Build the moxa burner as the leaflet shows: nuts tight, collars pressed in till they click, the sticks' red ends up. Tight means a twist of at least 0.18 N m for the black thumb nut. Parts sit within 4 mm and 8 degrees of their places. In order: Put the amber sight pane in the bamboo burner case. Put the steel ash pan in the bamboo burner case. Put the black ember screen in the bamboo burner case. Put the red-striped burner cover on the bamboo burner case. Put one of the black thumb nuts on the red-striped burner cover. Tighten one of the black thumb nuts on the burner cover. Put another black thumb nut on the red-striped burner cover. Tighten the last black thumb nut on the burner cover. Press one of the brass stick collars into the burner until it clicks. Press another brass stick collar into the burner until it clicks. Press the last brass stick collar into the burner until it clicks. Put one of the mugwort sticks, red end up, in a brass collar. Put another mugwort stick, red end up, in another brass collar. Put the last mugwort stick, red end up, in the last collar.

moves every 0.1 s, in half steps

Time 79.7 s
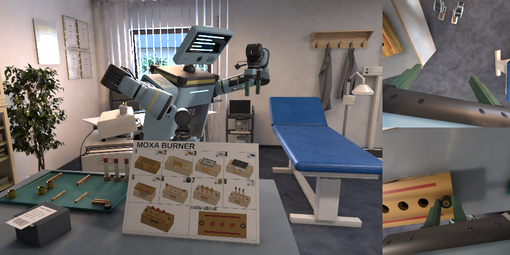C512 R491606534501600500402501517024e424512537 L578539611500600500562500578110e604517676

R500500500499604502500
R500500500500604503500
R500500500502604501500
R500500500500590500510
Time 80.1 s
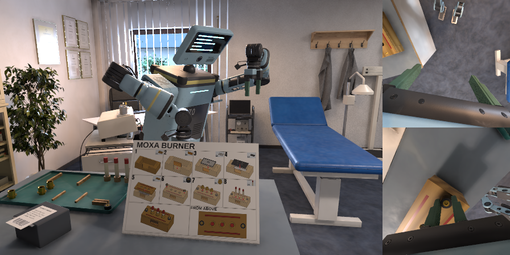C512 R491606534500600500443500582024e426510537 L578539611500600500562500578110e604517676

R500500500500518500509
R500500500502438501500
R500500500502402501500
R500500500500396500500
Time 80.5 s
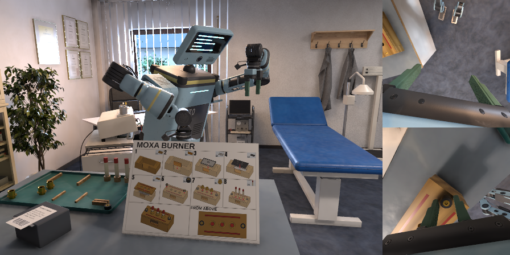C512 R491606534500600500424500566033e426510537 L578539611500600500562500578110e604517676

R500500500500396500500
R500500500500396500500
R500500500500396500500
R500500500501396498500
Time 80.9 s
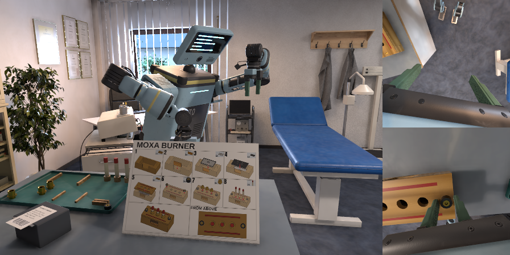C512 R491606534500600500400500493033e425512537 L578539611500600500562500578110e604517676

R500500500502396501500
R500500500500396500500
R500500500500396500500e491514499
R500502500500396500500
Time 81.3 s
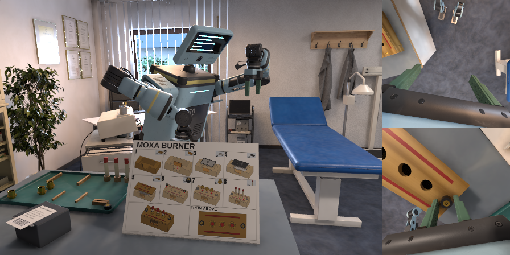C512 R491606534500600500435500424033e424514536 L578539611500600500562500578110e604517676

R500502500500394500500
R500500500500396500500
R500500500502396501500
R500500500502396501500
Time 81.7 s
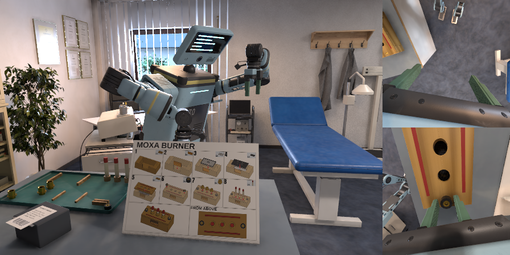C512 R491606534500600500509500400033e423515536 L578539611500600500562500578110e604517676

R500500500501396498500
R500500500501396498500
R500500500500396500500
R500500500500396500500
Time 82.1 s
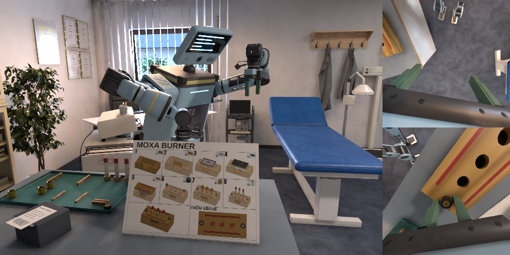C512 R491606534500600500577500436033e423516536 L578539611500600500562500578110e604517676

R500500500500396500500
R500500500500396500500
R500500500502396501500
R500500500502396501500
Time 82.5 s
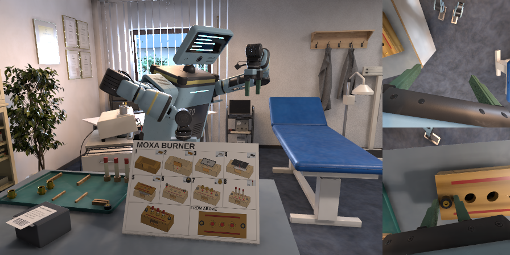C512 R491606534500600500600500510033e422516536 L578539611500600500562500578110e604517676

R500500500500396500500
R500500500500402500500e493510500
R500500500500438500500
hold
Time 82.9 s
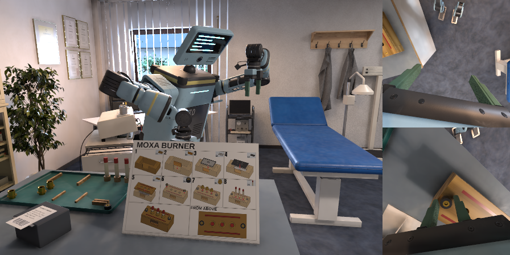C512 R491607534500600500573500569033e422518536 L578539611500600501562500578110e604517675

R500498500
hold
R500500500500508500485
R500500500500544500500
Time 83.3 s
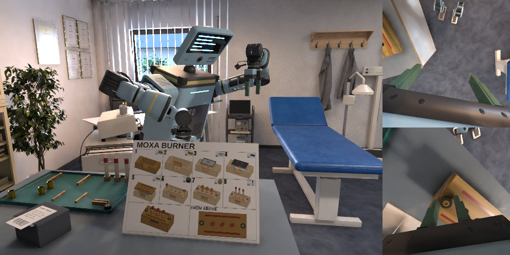C512 R491606534500600500573500568028e422518536 L578539611500600500562500578110e604517675

R500500500500582500500
R500500500500600500500
R500500500500604500500
R500500500500606500492
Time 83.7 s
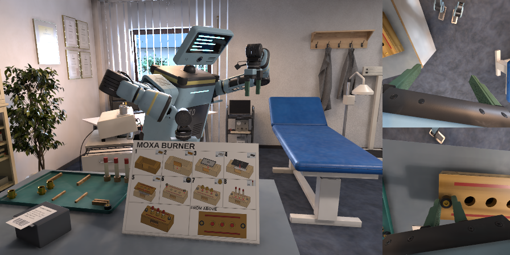C512 R491606534500600500600500505025e422517536 L578539611500600500562500578110e604517675

R500500500500606500500
R500500500500604500500
R500500500500604500500
R500500500500604500500
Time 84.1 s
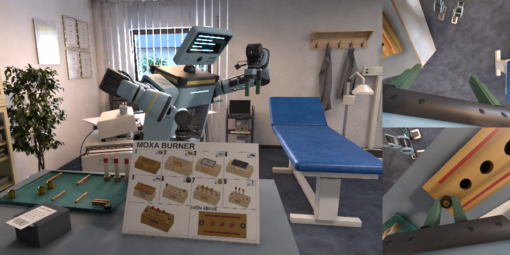C512 R491606534500600500574500432025e422516536 L578539611500600500562500578110e604517675

R500500500499604502500
R500500500499604502500
R500500500500604500500
R500500500500604500500
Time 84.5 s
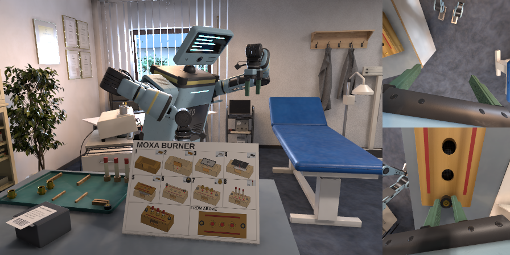C512 R491606534500600500504500400025e423515536 L578539611500600500562500578110e604517675

R500500500500604500500
R500500500499606502500
R500500500499604502500
R500500500499604502500
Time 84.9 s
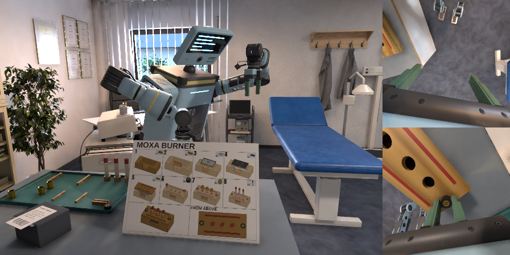C512 R491606534500600500432500427025e424514536 L578539611500600500562500578110e604517675

R500500500499606502500
R500500500499604502500e503498500
R500500500499604502500
R500500500499604502500
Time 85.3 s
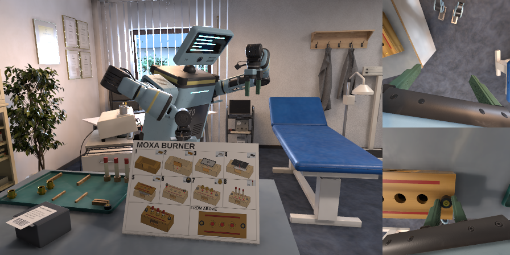C512 R491606534501600501400501498025e424513537 L578539611500600501562500578110e604517675

R500500500499604502500
R500500500499604502500
R500500500499604502500
R500500500499604502500
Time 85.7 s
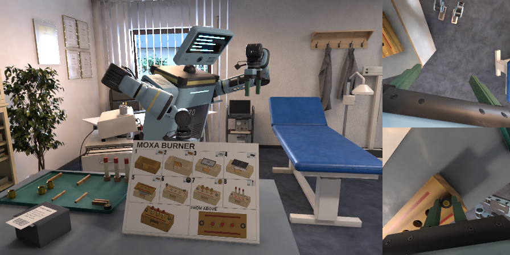C512 R491606534501600500428501569025e425511537 L578539611500600500562500578110e604517675

R500500500500590500510
R500500500500516500508
R500500500502438501500
R500500500502404501500
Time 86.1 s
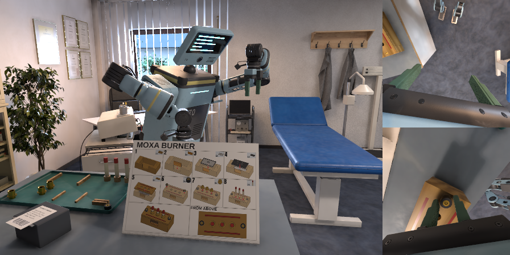C512 R491606534500600500439500579033e425511537 L578539611500600500562500578110e604517675

R500500500500396500500
R500500500500396500500
R500500500500396500500
R500500500500396500500
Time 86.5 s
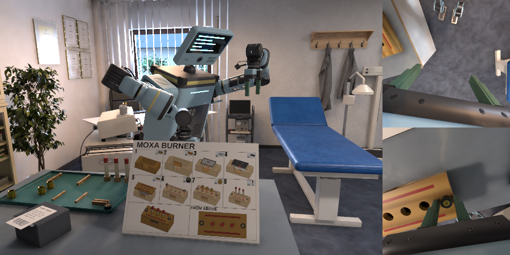C512 R491606534500600500401500512033e425512537 L578539611500600500562500578110e604517675

R500500500500396500500
R500500500501394498500
R500500500501394498500
R500500500500396500500
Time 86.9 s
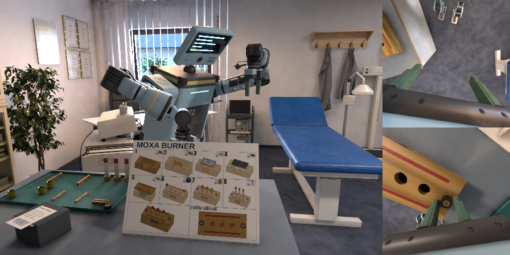C512 R491606534500600500422500438033e423514536 L578539611500600500562500578110e604517675

R500500500500396500500
R500500500500396500500
R500500500500396500500
R500500500500396500500
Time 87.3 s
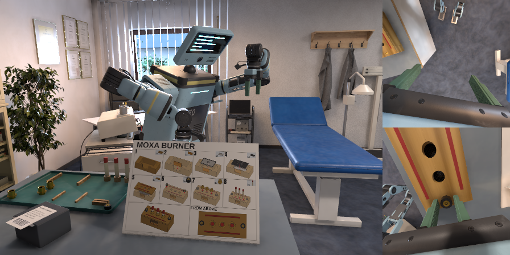C512 R491606534500600500489500401033e423515536 L578539611500600500562500578110e604517675

R500500500500396500500
R500500500500396500500
R500500500502396501500
R500500500502396501500
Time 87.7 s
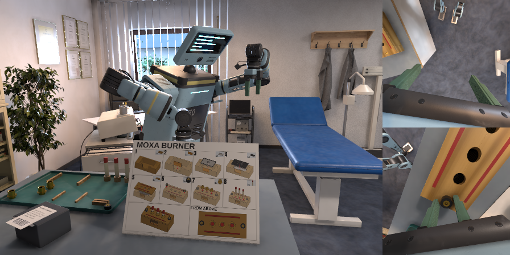C512 R491606534500600500563500423033e423515536 L578539611500600500562500578110e604517675

R500500500501396498500
R500500500501396498500
R500500500500396500500
R500500500500396500500
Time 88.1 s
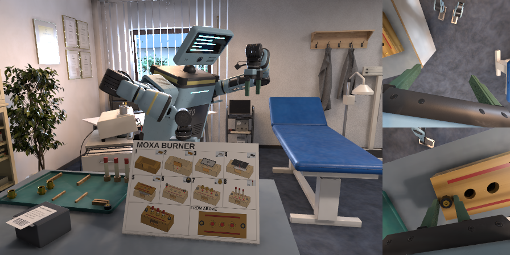C512 R491606534500600500600500490033e422516536 L578539611500600500562500578110e604517675

R500500500500396500500
R500500500500396500500
R500500500500410500485
R498500499500484500500
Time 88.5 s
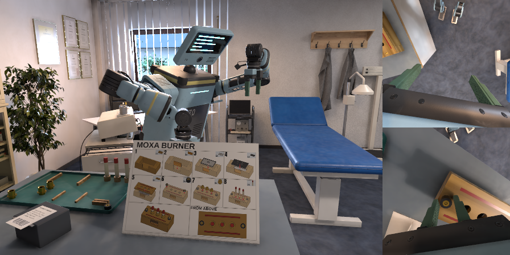C512 R491606534500600500579500561032e422517536 L578539611500600500562500578110e604517675

R498500499500562500500
R500500500500598500500
R500500500500606500500
R500500500500604500492e503500500
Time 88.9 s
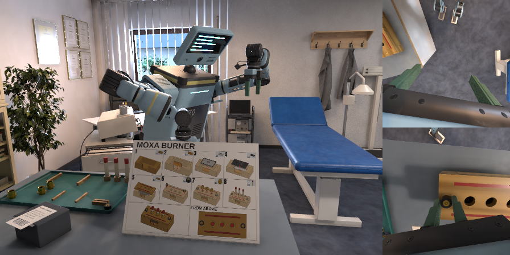C512 R491606534500600500600500505025e422516536 L578539611500600500562500578110e604517675

R500500500500604500500
R500500500500604500500
R500500500500604500500
R500500500500604500500
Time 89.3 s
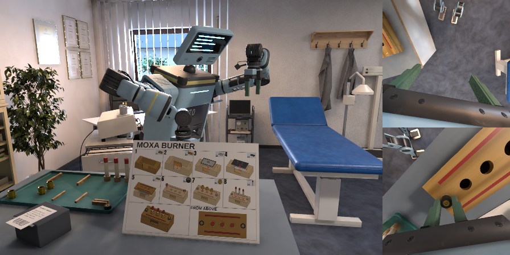C512 R491606534500600500574500432025e422516536 L578539611500600500562500578110e604517675

R500500500500604500500
R500500500500604500500
R500500500500606500500
R500500500500606500500
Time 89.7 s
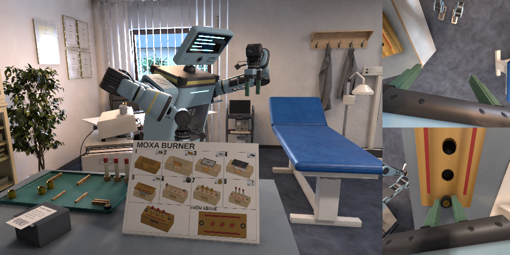C512 R491606534501600500504500400025e423515536 L578539611500600500562500578110e604517675

R500500500500604500500
R500500500500604500500
R500500500500604500500
R500500500500604500500
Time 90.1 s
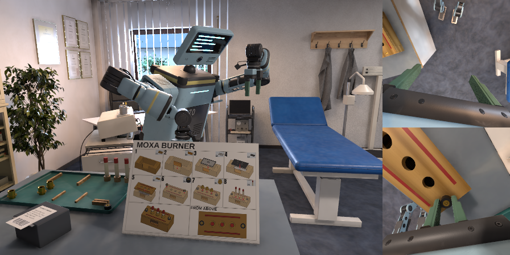C512 R491606534501600500432500427025e423514537 L578539611500600500562500578110e604517675

R500500500500604500500
R500500500500604500500
R500500500500604500500
R500500500500604500500
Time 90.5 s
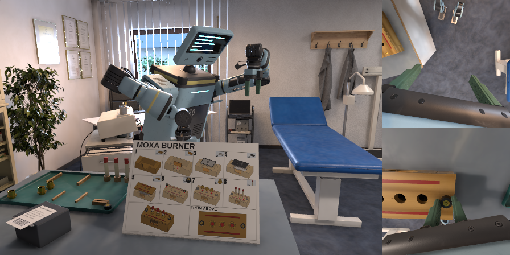C512 R491607534501600500400501498025e424513537 L578539611500600500562500578110e604517675

R500500500500604500500
R500500500500604500500
R500500500500604500500
R500500500500604500500
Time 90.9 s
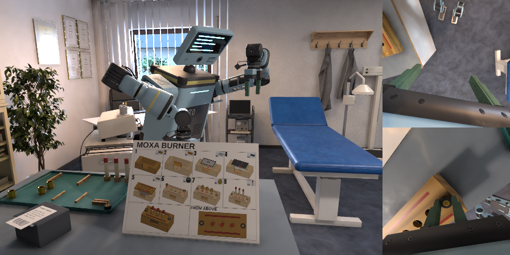C512 R491607534501600500428501569025e425511537 L578539611500600500562500578110e604517675

R500500500500598500500
R500500500502562501500
hold
hold
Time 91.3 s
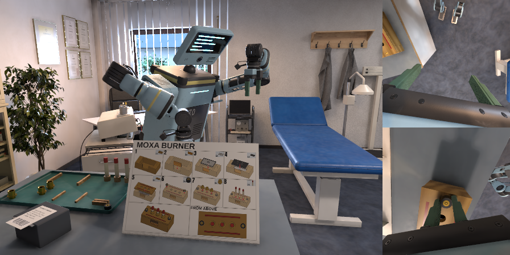C512 R491607534500600500467500595025e426510537 L578539611500600500562500578110e604517675

hold
R500500500500456500510
R500500500500412500508
R500500500502396501500
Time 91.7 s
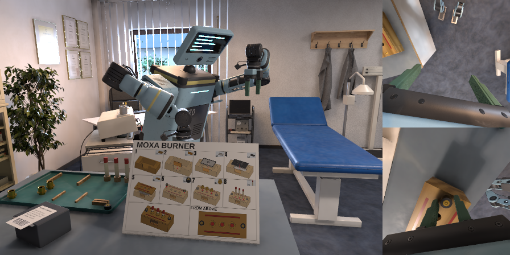C512 R491607534500600500439501579033e425511537 L578539611500600500562500578110e604517675

R500500500502396501500
R500500500500396500500
R498500499500396500500
R500500500500394500500
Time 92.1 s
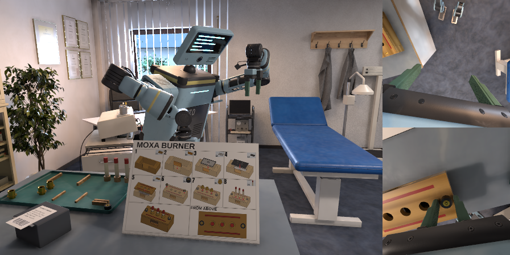C512 R491607534500600500401500512033e425512537 L578539611500600500562500578110e604517675

R500500500500396500500
R500500500500396500500
R500500500501396498500
R500500500503396500500
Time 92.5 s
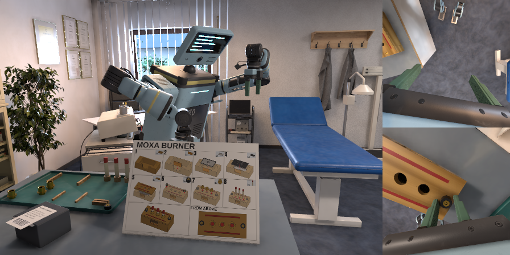C512 R491607534500600500422500438033e424514536 L578539611500600500562500578110e604517675

R500500500500396500500
R500500500500396500500
R500500500500394500500
R500500500500396500500
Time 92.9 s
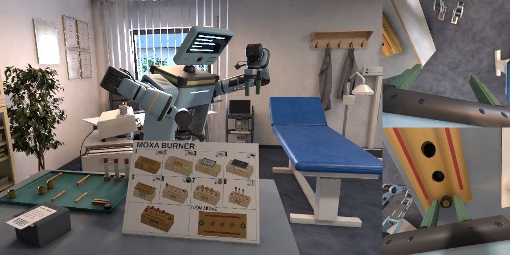C512 R491607534500600500489500401033e423515536 L578539611500600500562500578110e604517675

R500500500500396500500
R500500500500396500500
R500500500500396500500
R500500500502396501500
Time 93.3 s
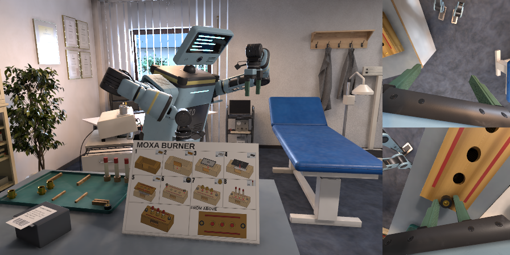C512 R491607534500600499563500422033e423515536 L578539611500600500562500578110e604517675

R500500500502396501500
R500500500501396498500
R500500500501396498500
R500500500500394500500e496508499
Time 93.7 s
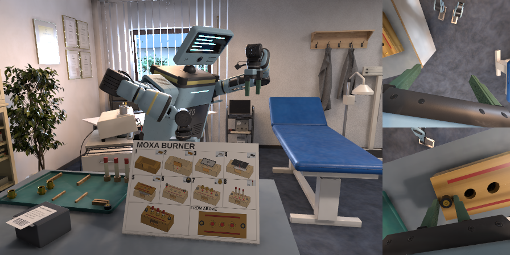C512 R491606534500600500600500490033e422516536 L578539611500600500562500578110e604517675

R500500500500396500500
R500500500502396501500
R500500500500410500479
R500500500500484500500
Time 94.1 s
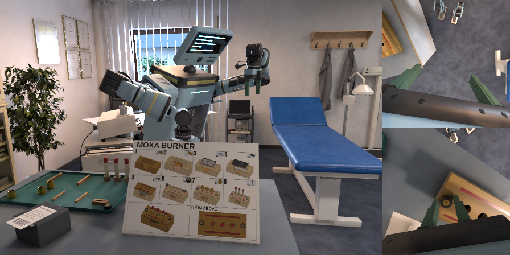C512 R491607534500600500579500561033e422517536 L578539611500600500562500578110e604517675

R500500500500562500500
R500500500500598500500
R500500500500604500500
R500500500499604502500
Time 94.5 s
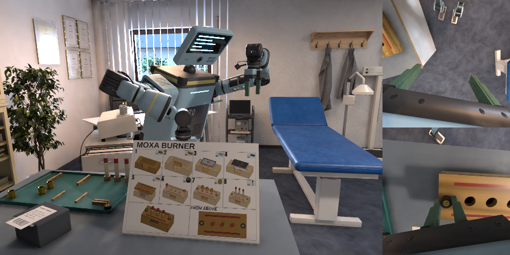C512 R491607534500600500600500505024e422517536 L578539611500600500562500578110e604517675

R500500500499604502500
R500500500499604502500
R500500500499604502500
R500500500500604500500
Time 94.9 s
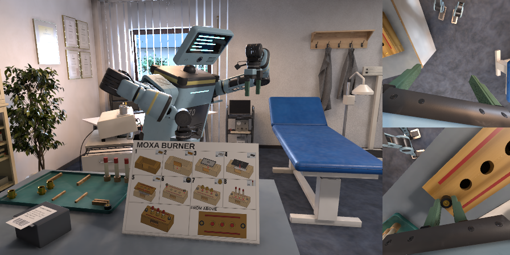C512 R491607534500600500574500433024e423516536 L578539611500600500562500578110e604517675

R500500500500604500500e500502500
R500500500500604500500
R500500500500604500500
R500500500500604500500
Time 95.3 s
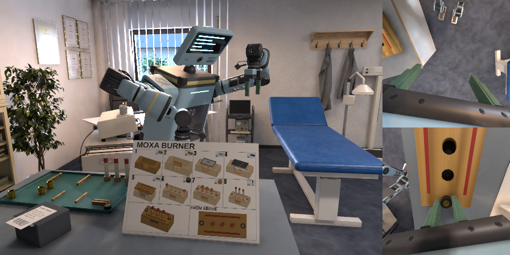C512 R491607534500600500504500400024e423516536 L578539611500600500562500578110e604517675

R500500500499604502500
R500500500499604502500
R500500500500604500500
R500500500500604500500
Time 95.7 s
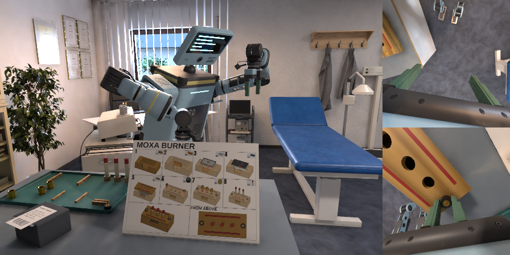C512 R491607534500600500432500427024e423514536 L578539611500600500562500578110e604517675

R500500500500604500500
R500500500499604502500
R500500500499596502500
R500500500499560502500
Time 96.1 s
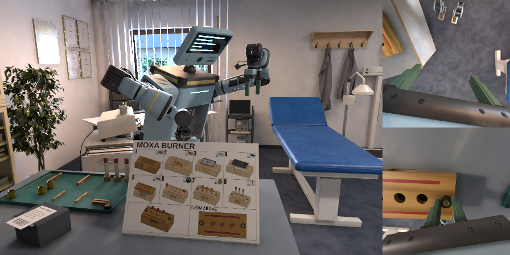C512 R491607534500600500400500495024e424513537 L578539611500600500562500578110e604517675

R500500500499522502500
hold
hold
R500500500500542500500
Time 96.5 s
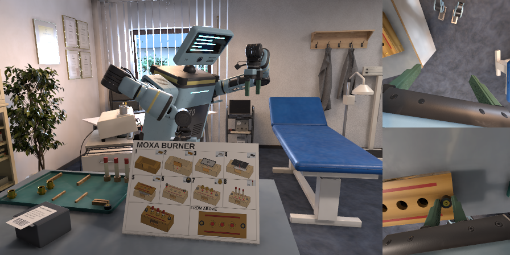C512 R491607534500600500400500504024e424513537 L578539611500600500562500578110e604517675

R500500500500578500500
R500500500499556502500
R500498500500520500500
hold
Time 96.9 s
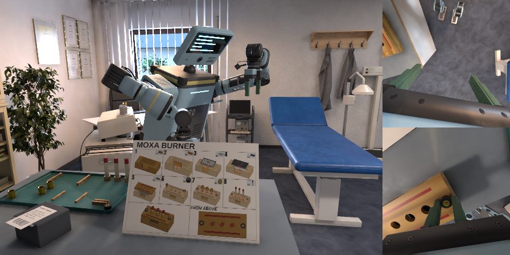C512 R491607534500600500409500541024e425512537 L578539611500600500562500578110e604517675

hold
hold
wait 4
R500496500500542500500
R500496500500578500500
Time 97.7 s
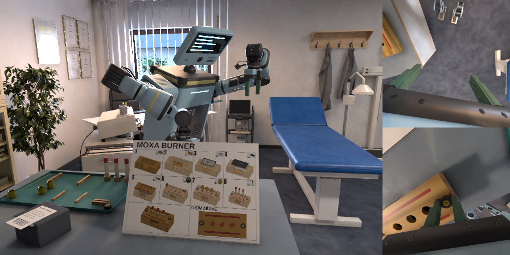C512 R491607534500600500415500552024e425512537 L578539611500600500562500578110e604517675

R500496500500558500500
R500498500500522500500
hold
hold
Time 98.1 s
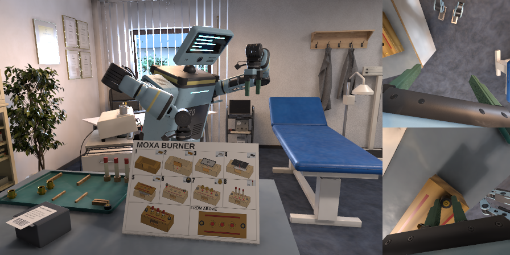C512 R491607534501600500431500572024e425511537 L578539611500600500562500578110e604517675

R500498500499518502500
R500498500499534502500
R500498500500526500500
hold
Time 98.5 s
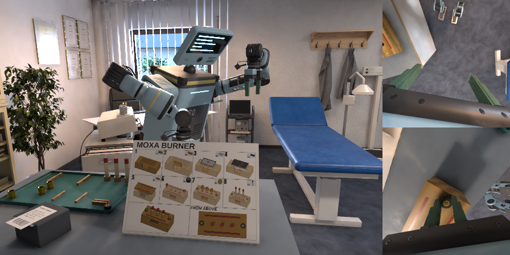C512 R491607534500600500442500582024e426511537 L578539611500600500562500578110e604517675

hold
R500498500500502500512
hold
hold
